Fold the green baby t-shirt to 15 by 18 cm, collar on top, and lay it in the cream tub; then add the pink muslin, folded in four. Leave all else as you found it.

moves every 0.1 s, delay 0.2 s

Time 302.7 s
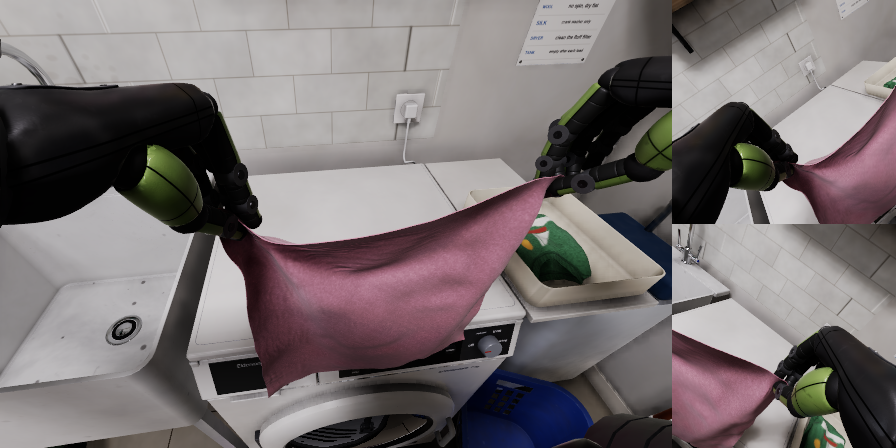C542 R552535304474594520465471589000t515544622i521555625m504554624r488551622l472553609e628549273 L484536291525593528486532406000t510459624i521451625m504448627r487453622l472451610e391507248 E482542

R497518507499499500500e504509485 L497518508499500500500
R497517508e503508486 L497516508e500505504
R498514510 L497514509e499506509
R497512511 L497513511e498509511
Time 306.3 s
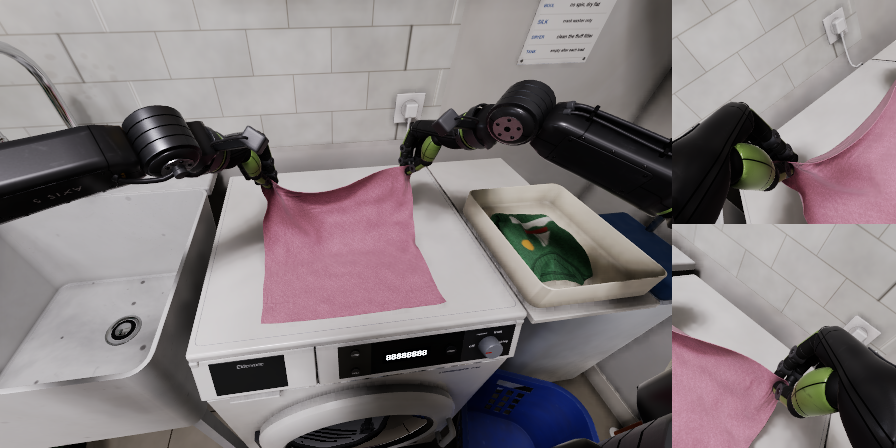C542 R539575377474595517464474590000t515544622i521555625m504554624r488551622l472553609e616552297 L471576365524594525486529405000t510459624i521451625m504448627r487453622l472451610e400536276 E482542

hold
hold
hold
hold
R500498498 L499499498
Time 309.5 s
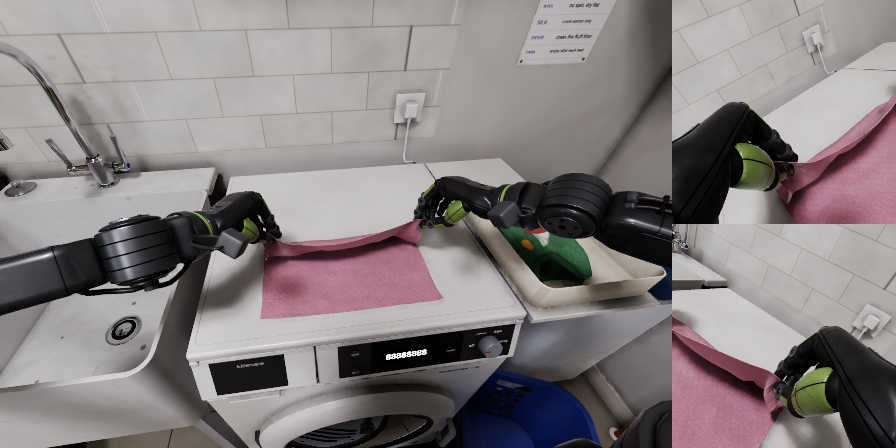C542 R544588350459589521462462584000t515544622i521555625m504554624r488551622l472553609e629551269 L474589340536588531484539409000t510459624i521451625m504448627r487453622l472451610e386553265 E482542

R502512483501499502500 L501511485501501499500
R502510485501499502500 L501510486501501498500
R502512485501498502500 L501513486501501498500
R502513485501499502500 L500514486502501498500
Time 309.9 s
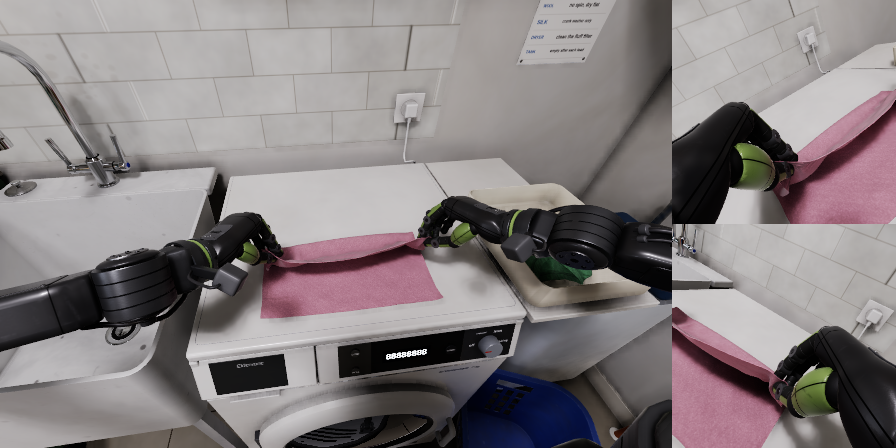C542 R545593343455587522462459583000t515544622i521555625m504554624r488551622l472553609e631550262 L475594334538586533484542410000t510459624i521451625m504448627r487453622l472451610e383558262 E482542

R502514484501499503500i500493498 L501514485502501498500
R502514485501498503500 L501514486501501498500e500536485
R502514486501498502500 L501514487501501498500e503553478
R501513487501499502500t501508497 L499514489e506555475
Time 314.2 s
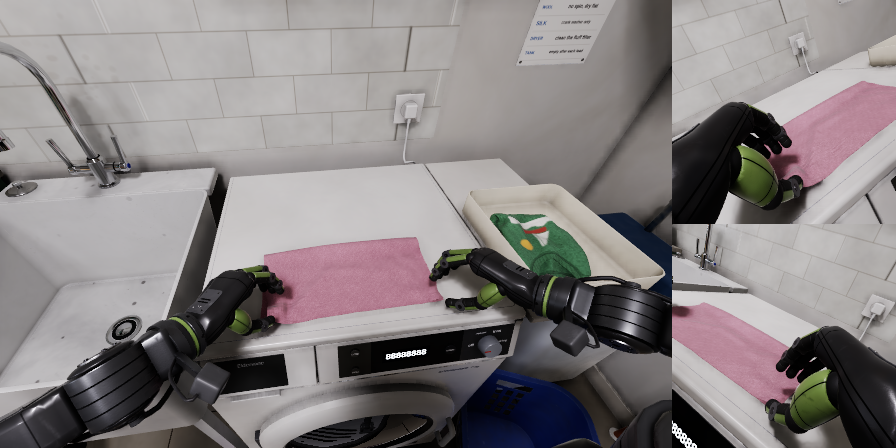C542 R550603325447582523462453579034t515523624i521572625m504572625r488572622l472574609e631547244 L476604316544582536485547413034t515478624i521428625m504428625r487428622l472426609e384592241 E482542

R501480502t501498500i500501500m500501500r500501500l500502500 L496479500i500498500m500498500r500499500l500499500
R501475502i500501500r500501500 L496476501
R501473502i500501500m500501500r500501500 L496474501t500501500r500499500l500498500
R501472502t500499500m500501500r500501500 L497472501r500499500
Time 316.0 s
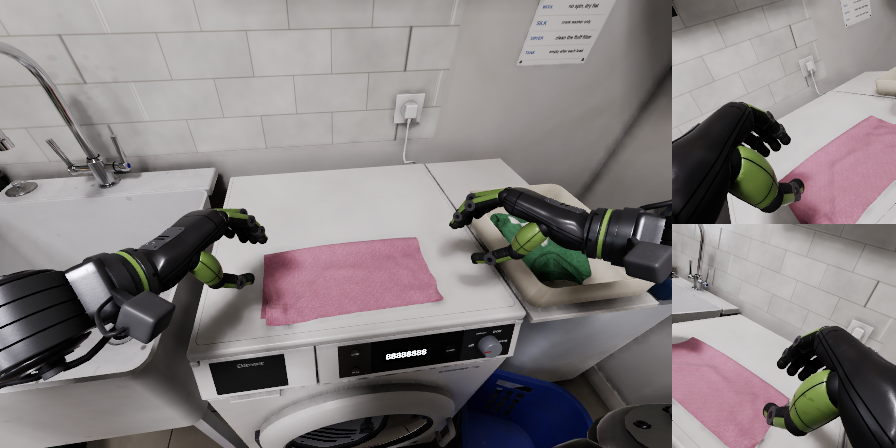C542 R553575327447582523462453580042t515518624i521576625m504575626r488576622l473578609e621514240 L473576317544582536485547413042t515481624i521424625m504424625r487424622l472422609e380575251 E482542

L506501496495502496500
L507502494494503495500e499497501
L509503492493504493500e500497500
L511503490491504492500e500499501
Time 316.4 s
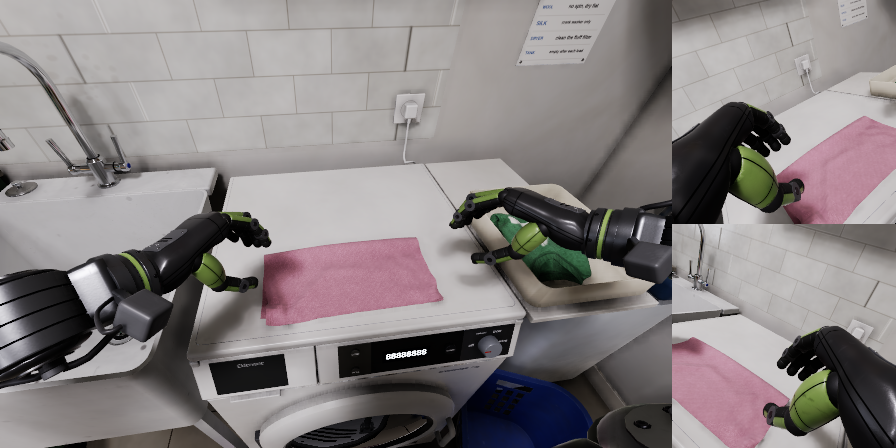C542 R553575327447582523462453580042t515518624i521576625m504575626r488576622l473578609e621514240 L475577316548582532484543411042t515481624i521424625m504424625r487424622l472422609e381576251 E482542

L513502489489505491500e501499502
L514501488487505489500e501499502
L515499486485505488500e501499503
L515497484484505487500e501499503
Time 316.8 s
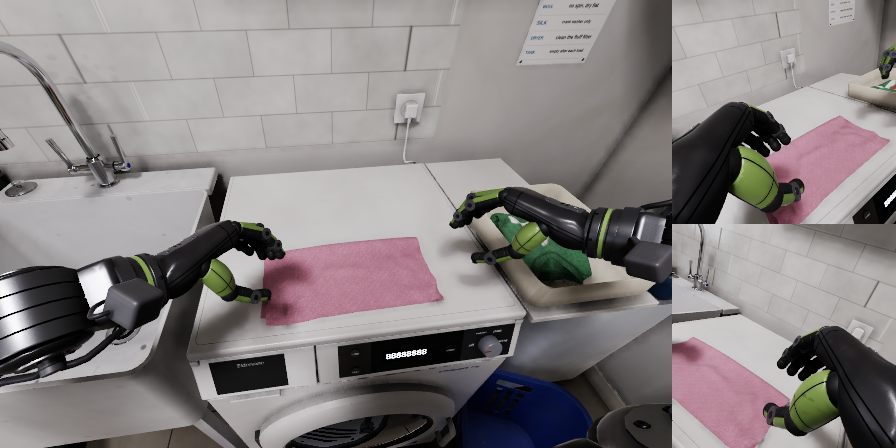C542 R553575327447582523462453580042t515518624i521576625m504575626r488576622l473578609e621514240 L480578311559579517483533407042t515481624i521424625m504424625r487424622l472422609e381575252 E482542

L516495483483506485500e501499502
L516493483481506484500e501499502
L516490483479505483500e502499503
L515486484477504482500e503499504
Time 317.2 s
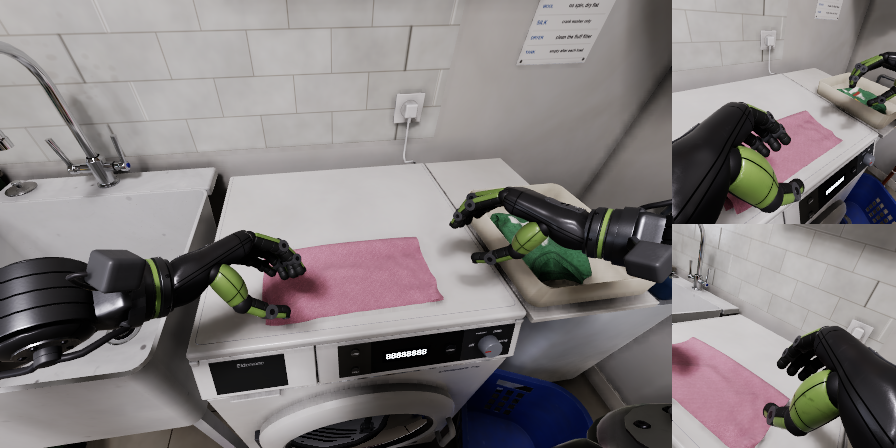C542 R553575327447582523462453580042t515518624i521576625m504575626r488576622l473578609e621514240 L488576303574567494480513403042t515481624i521424625m504424625r487424622l472422609e381574253 E482542

L513483484476504482500e501499503
L512479486474504481500e500497503
L511476489473503480500e502499504
L509473492471502479500e503500504
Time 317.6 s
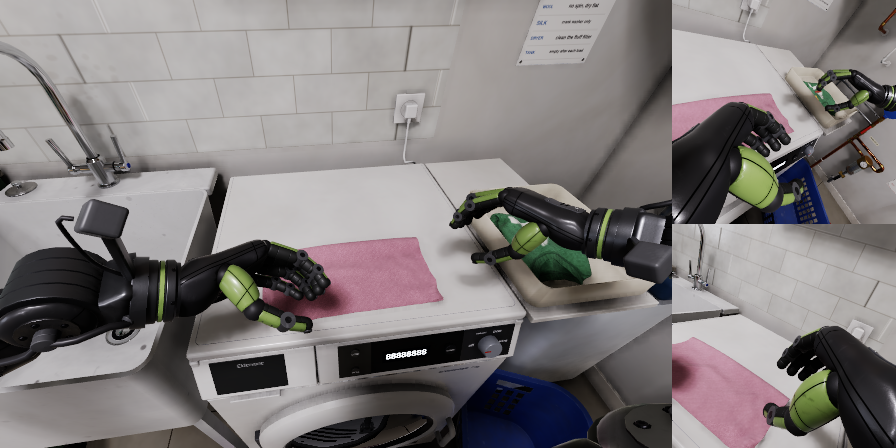C542 R553575327447582523462453580042t515518624i521576625m504575626r488576622l473578609e621514240 L496570295587538470474485405042t515481624i521424625m504424625r487424622l472422609e382574254 E482542

L506472497469502479500e502500504
L503469502468501479500e502499504
L501468507467501479500e501499504
L498468512465500478500e504500505
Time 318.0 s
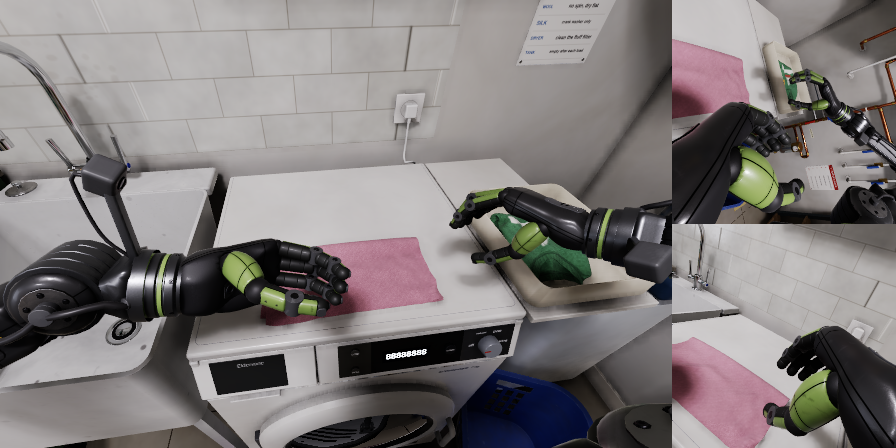C542 R553575327447582523462453580042t515518624i521576625m504575626r488576622l473578609e621514240 L500556291591493460461456419042t515481624i521424625m504424625r487424622l472422609e382573256 E482542

L496470518463499478500e503500505
L493473524463498479500e503499505
L491478529462498479500e503498505
L489483534461498479500e503499505
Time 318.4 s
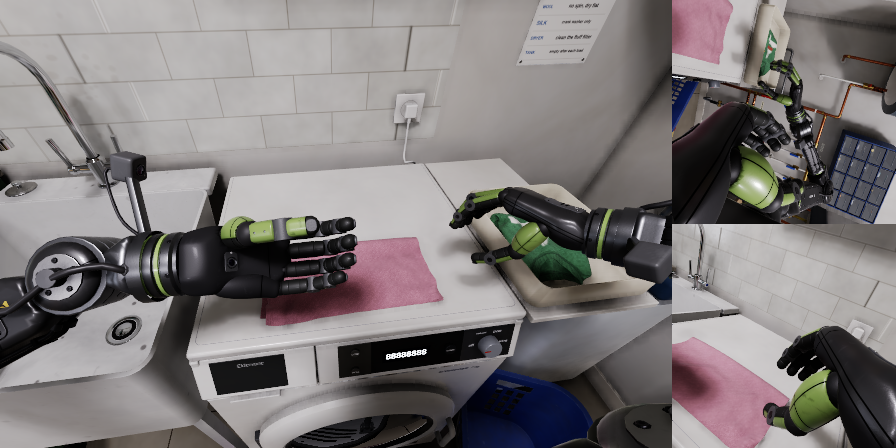C542 R553575327447582523462453580042t515518624i521576625m504575626r488576622l473578609e621514240 L500541298581446477443435449042t515481624i521424625m504424625r487424622l472422609e384572258 E482542

L488488538460497480500e504499506
L488495539460497481500e504499506
L488502540459496481500
L488509539459496482500
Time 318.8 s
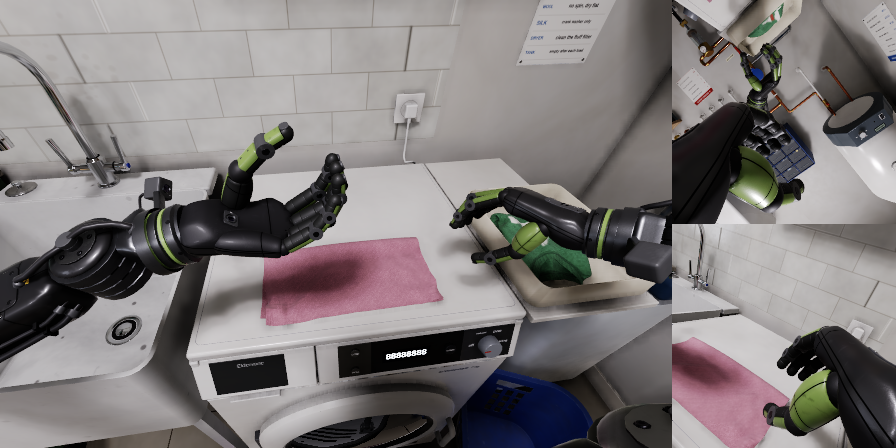C542 R553575327447582523462453580042t515518624i521576625m504575626r488576622l473578609e621514240 L495533314561423521424436486042t515481624i521424625m504424625r487424622l472422609e385572261 E482542

L489516537459497483500
L490521535458496484500
L492526533458495485500e506498508
L495531530457495485500e509502510
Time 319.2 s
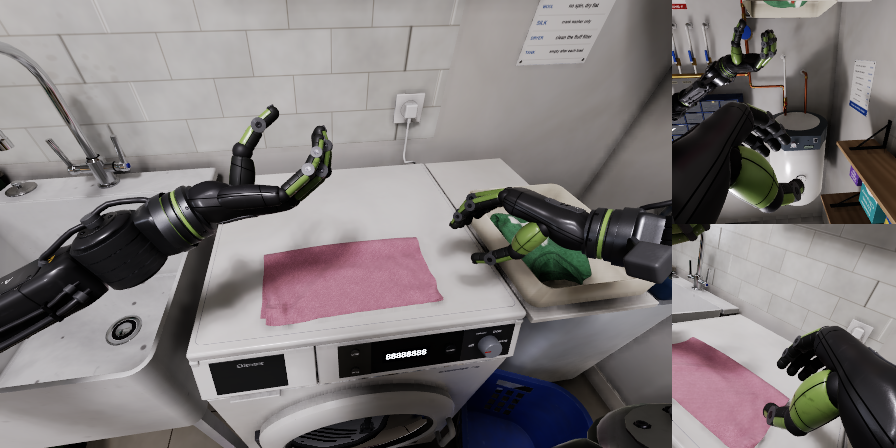C542 R553575327447582523462453580042t515518624i521576625m504575626r488576622l473578609e621514240 L489537334538439569409460515042t515481624i521424625m504424625r487424622l472422609e387571263 E482542

L497535526456494486500e511501512
L501538522455493487500e514500515
L505539516455492489500e517501517
L508537509457492492500e519501518
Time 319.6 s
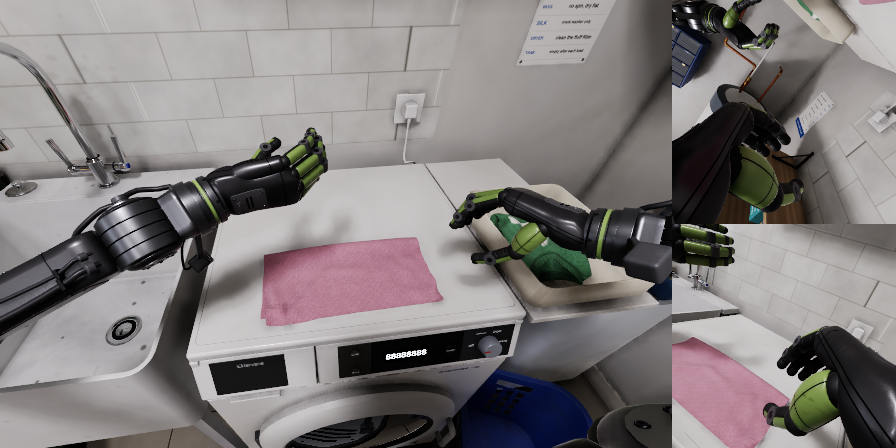C542 R553576327447582523462453580042t515518624i521576625m504575626r488576622l473578609e621514240 L486553349522489597402495522042t515481624i521424625m504424625r487424622l472422609e391571268 E482542

L510532501460493494500e520501518
L511527494464493496500e521502517
L511522490468494498500e520501515
L511519486470496499500e521501514
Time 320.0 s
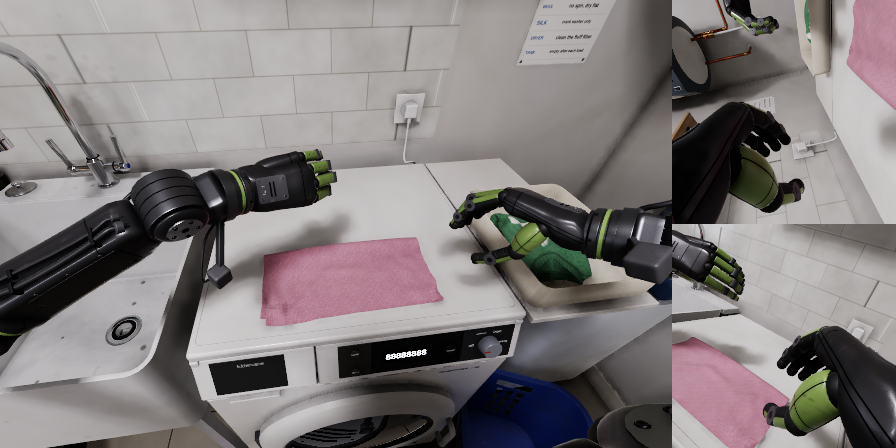C542 R553575327447582523462453580042t515518624i521576625m504575626r488576622l473578609e621514240 L490572353513549586402517505042t515481624i521424625m504424625r487424622l472422609e399571275 E482542

L511515484473496500500e520501513
L510512482475497501500e520501512
L509508481477498502500e519500511
L508506480480499502500e517499509
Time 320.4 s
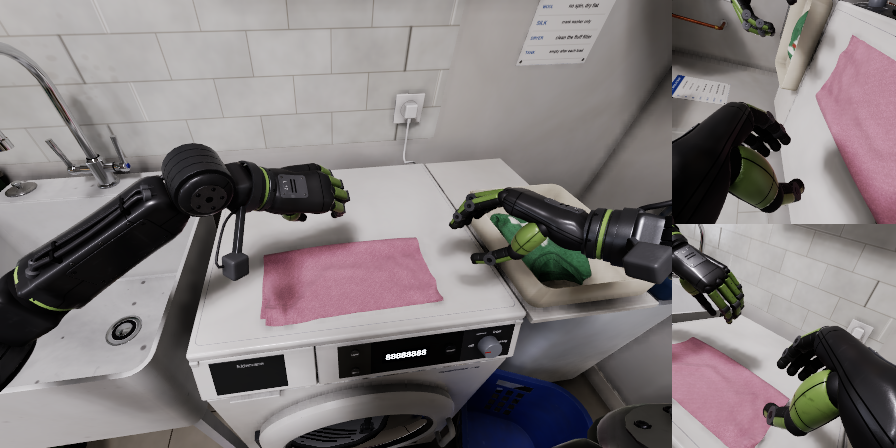C542 R552576327447582523462453580042t515518624i521576625m504575626r488576622l473578609e621514240 L495583346509583555402517489042t515481624i521424625m504424625r487424622l472422609e408572281 E482542

L507504480482499502500e516500508
L506502482483499503500e515500507
L505501483485500503500e513499506
L503499485488501502500e511499505
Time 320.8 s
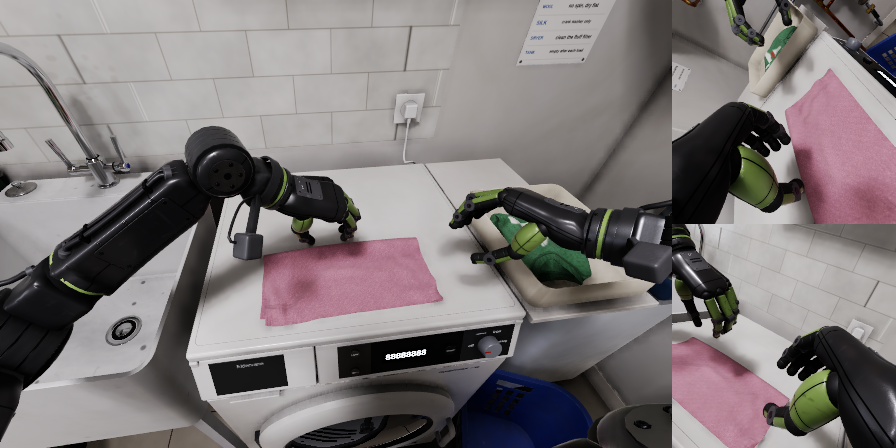C542 R552576327447582523462453580042t515518624i521576625m504575626r488576622l473578609e621514240 L499586336505596526402510482042t515481624i521424625m504424625r487424622l472422609e415572285 E482542

L502499487490501502500e509499504
L502499489492500502500e508500503
L501499492495500501500e506500502
L501499495497500501500e503500501
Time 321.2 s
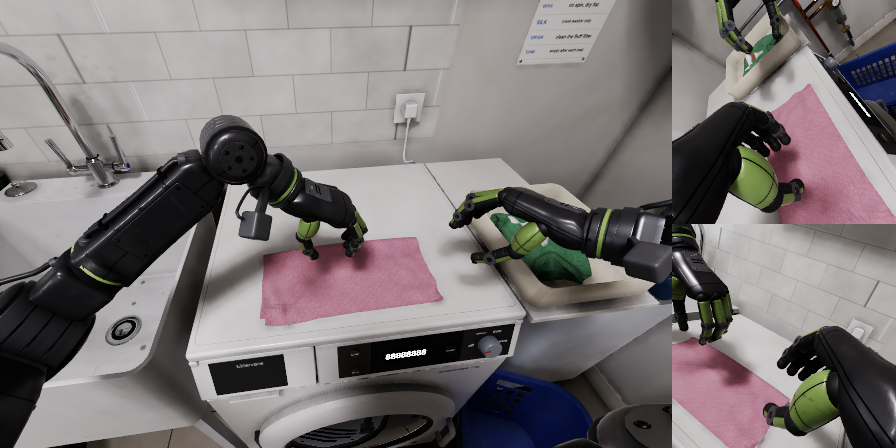C542 R552575327447582523462453580042t515518624i521576625m504575626r488576622l473578609e621514240 L500587329501600506402502482042t515481624i521424625m504424625r487424622l472422609e420572287 E482542

L500499497498500501500e503500501
hold
hold
hold
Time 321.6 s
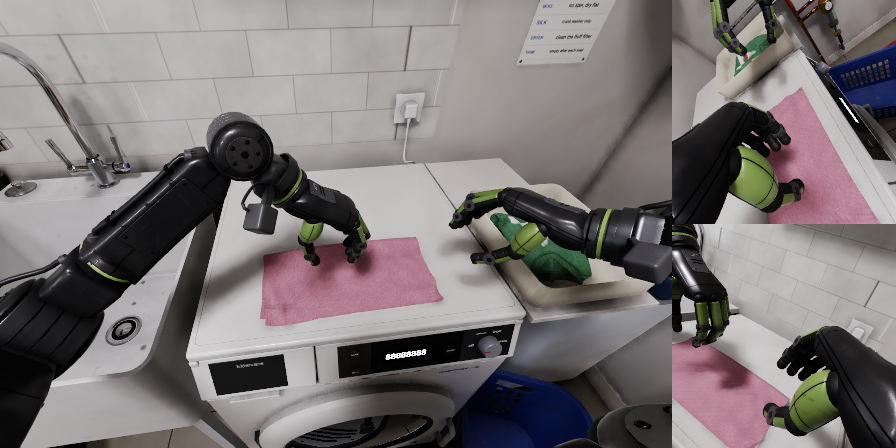C542 R552576327447582523462453580042t515518624i521576625m504575626r488576622l473578609e621514240 L501587327499600500402499481042t515481624i521424625m504424625r487424622l472422609e421572288 E482542

R495500505500496498500 L500501499
R490501512501493496500i500499500 L502503499
R487502516501491495500 L503504500i500501500m500501500
R485502518501489494500t500501500m500499500l500499500 L503505500500501499500i500499500m500499500
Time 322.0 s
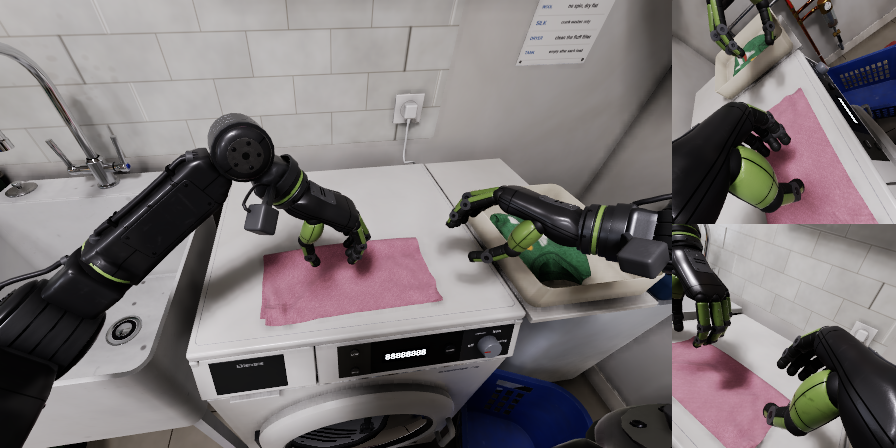C542 R551576329448583521458454578042t515518624i521576625m504575626r488576622l473578609e620513243 L501587327499600500402499481042t515481624i521424625m504424625r487424622l472422609e422572288 E482542

R483503520502488493500 L503506499t501495500i500502500m500501500
R482504520502487493500 L503506498t500500501i500499500m500499500
R481504521502487493500 L504506498t501496500i500502500m500502500
R480505521502486492500r500499500 L505507498t500501500i500499500m500500501r500501500l500501500
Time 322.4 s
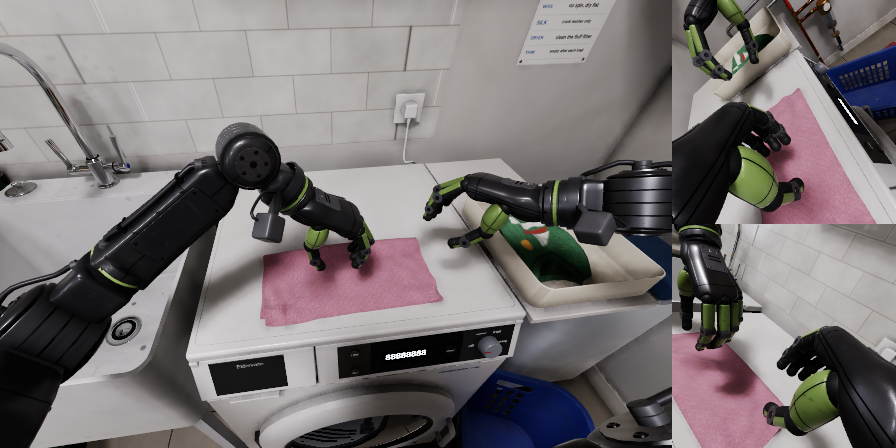C542 R544578337453587514441457568041t515519624i521575625m504575625r488576622l473577609e618509259 L503590326500600500402500482040t515479624i521425625m504424625r487424622l472422609e423574288 E482542

R479506521502485492500 L505507498t500501500i500501500m500501500
R479506520502486492500t500501500m500499500 L504507498m500501500
R479506518502486492500i500499500 L504507498500501500500
R479506516502486492500 L504507498
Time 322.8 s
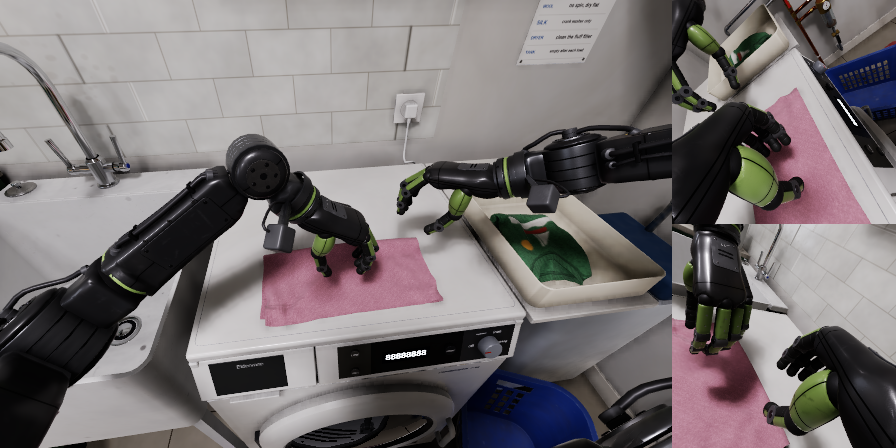C542 R536581346462592506422465552041t515519624i521575625m504575625r488575622l473577609e609505278 L505594326500600500402500482040t515480624i521425625m504425625r487425622l472423609e424576288 E482542

R481507513502486493500 L503507498
R481507510502487493500r500499500l500499500e479504525 L503507498t500499500i500499501r500501500
R482507506502488493500e484507521 L503507499t501500500i500501501
R484507503502489494500e486507518 L502506499t501500500i500501500
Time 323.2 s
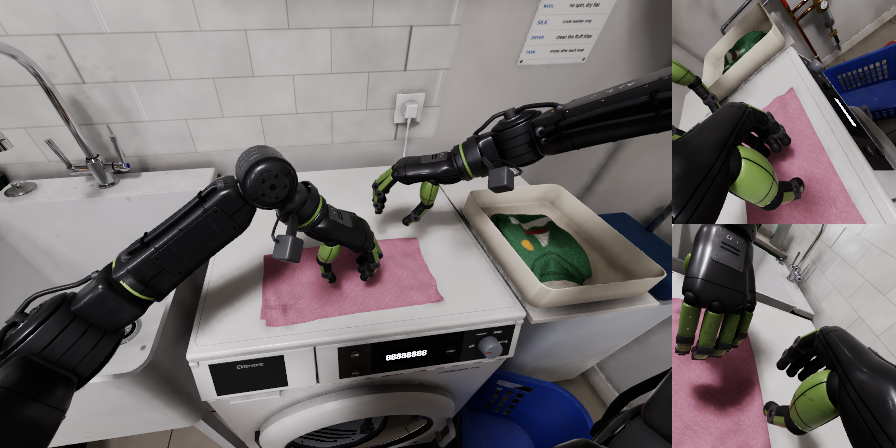C542 R528585353473596501409474532039t515520624i521574625m504574625r488575622l472577609e596502293 L507597326499600500401499483039t515480624i521425625m504426625r487425622l472423609e425578287 E482542

R485508500502489495500e488507516 L501506499t500501500
R485509498501490495500e488507515 L501506499t499500500
R484509497501490494500e487507514 L501505499
R483510496501489494500e487508514 L501505499
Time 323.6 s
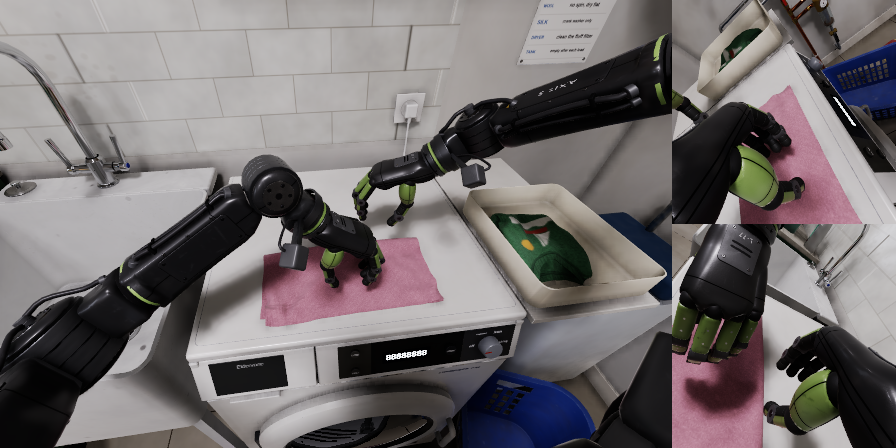C542 R521589354482598499403482515039t515520624i521574625m504574625r488574622l472576609e589505301 L508601326499600500401499483039t515480624i521426625m504426625r487426622l472423609e426580287 E482542

R483510496502490495500e486508514 L501505499
R484511496502490495500e486508514 L501505499
R484511496501491495500e487509514 L500505499
R485512496501492495500e487510513 L500505499
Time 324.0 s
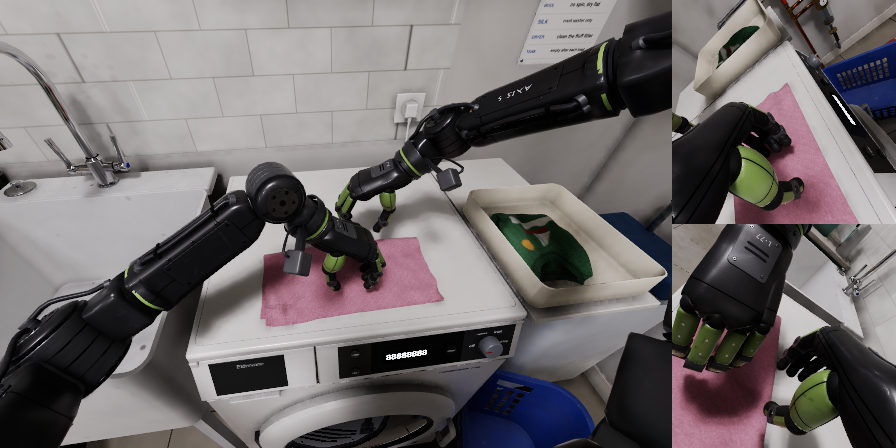C542 R514594353491600499400491499039t515520624i521574625m504574625r488574622l472576609e583508307 L509603326500600500401500483039t515480624i521426625m504426625r487426622l472423609e426581286 E482542

R487512497501493496500e489511511 L500505499
R488511496501494497500e490510510 L501505498
R491510497501496498500e493510509 L500504499
R494511498500497499500e496511508 L500504499
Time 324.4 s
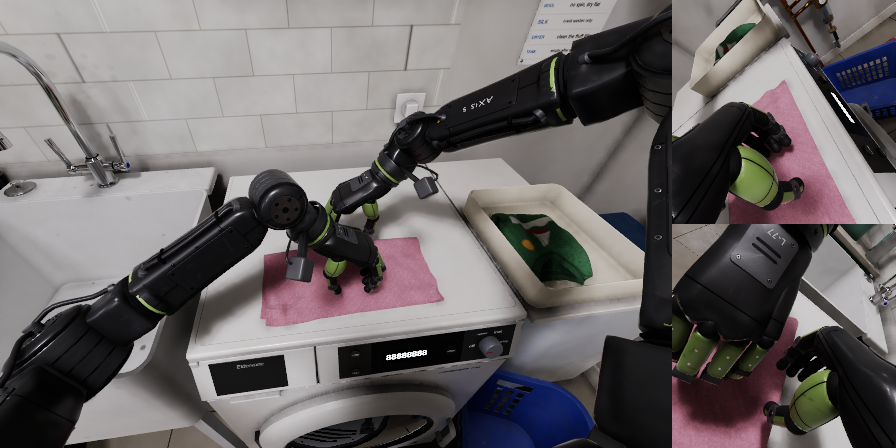C542 R508600352498600499401498487039t515520624i521574625m504574625r488574622l472576609e577512312 L510606326500600500401500483039t515480624i521426625m504426625r487426622l472423609e427582286 E482542

R496511498e499511507 L500505499
R498511498e501511506 L500505499
R498511498501500500500e502511505 L499505499
R498512498e502512505 L499506498
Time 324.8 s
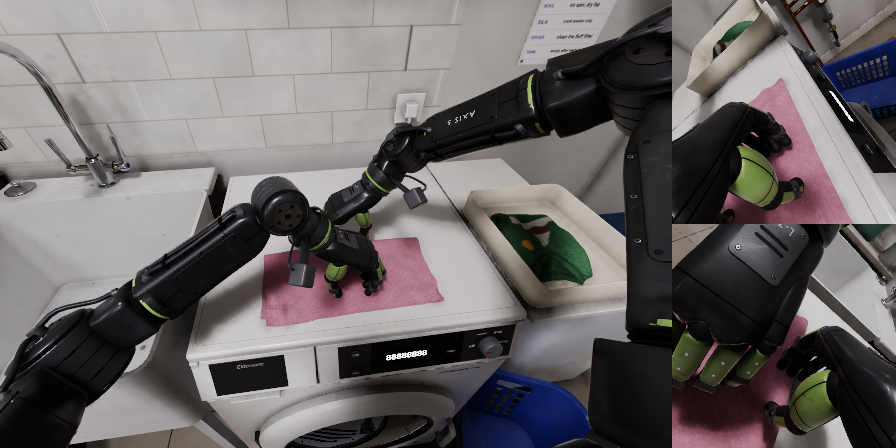C542 R506605352500600500401500483039t515520624i521574625m504574625r488574622l472576609e575516316 L510609326500600500401500483039t515480624i521426625m504426625r487426622l472423609e427584285 E482542

R499509499e502510504 L499505499
R499506499e502509504 L499504499
R499502499e501505502
Re500502501
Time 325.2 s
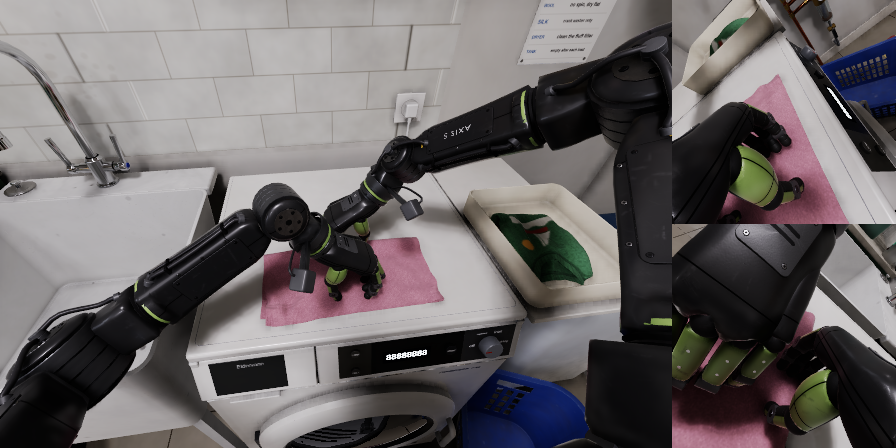C542 R506610351500600500401500483039t515520624i521574625m504574625r488574622l472576609e576520318 L510611326500600500401500483039t515480624i521426625m504426625r487426622l472423609e427585285 E482542

hold
hold
L500499499
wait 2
R500498498 L500499498
hold
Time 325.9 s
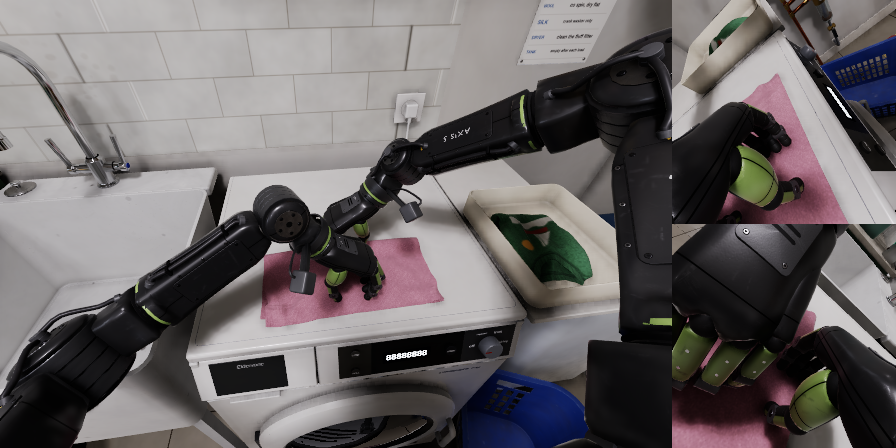C542 R505611351500600500401500483039t515520624i521574625m504574625r488574622l472576609e576521318 L510612326500600500401500483039t515480624i521426625m504426625r487426622l472423609e427585284 E482542

hold
hold
R499500499 L500500499
R499501499
hold
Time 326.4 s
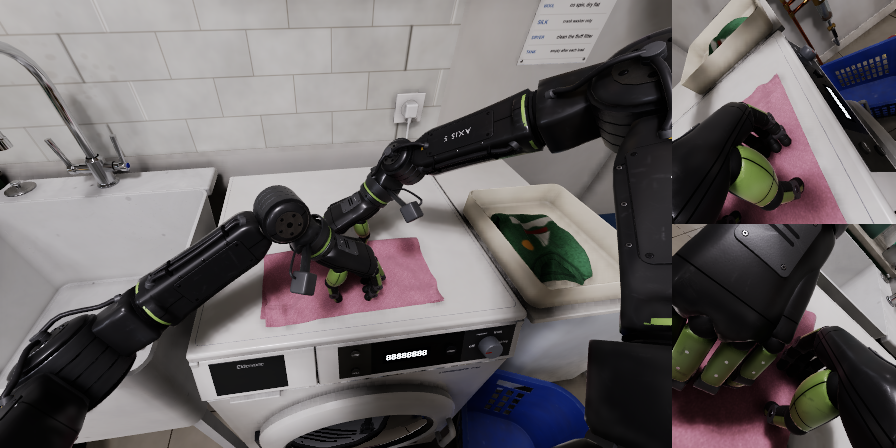C542 R506611351500600500401500483039t515520624i521574625m504574625r488574622l472576609e577521318 L510612326500600500401500483039t515480624i521426625m504426625r487426622l472423609e427586284 E482542

hold
R500500499 L499500499
R500501499 L499501499
L499501499
hold
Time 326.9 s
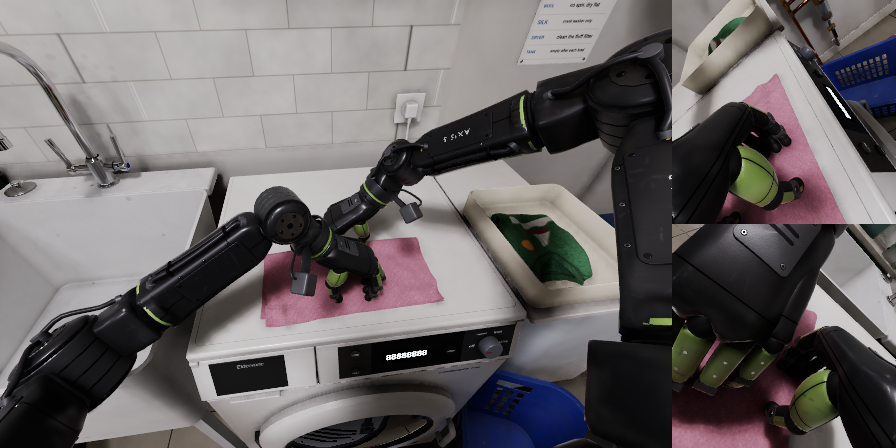C542 R505611351500600500401500483039t515520624i521574625m504573625r488574622l472576609e576521318 L510612326500600500401500483039t515480624i521426625m504426625r487426622l472423609e427586284 E482542

Lm500501500
Rm500501500 Lt501500500
hold
R500502499t499500501 L499502499
R500503499 Li500500501m499500500
hold
L499503499
L499503499i501500500
Rt499500500 Lm501500500
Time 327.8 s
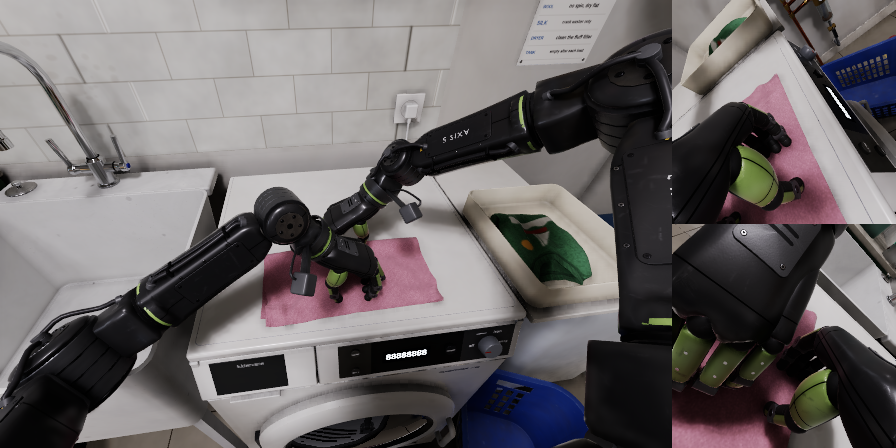C542 R505611352500600500401500483039t515520625i521574625m504574625r488574622l472576609e576521319 L510612326500600500401500483038t515480624i521427626m504426625r487426622l472423609e427586285 E482542

Rt500502499r500496500l500496500 Lt500499500i500502500r500505500l500506500
Rt500507499i500497500m500499500r500495500l500494500 Lt500494499i500505499m500502500r500507500l500508500
Rt501513497i500494499m500497499 Lt501488498i500507499m500503499
Rt501515497i500493499m500496499 Lt501486497i500508498m500504499
Rt501512497i500494499r500498500l500499500 Lt501489498i500506499m500503499r500502500l501502500
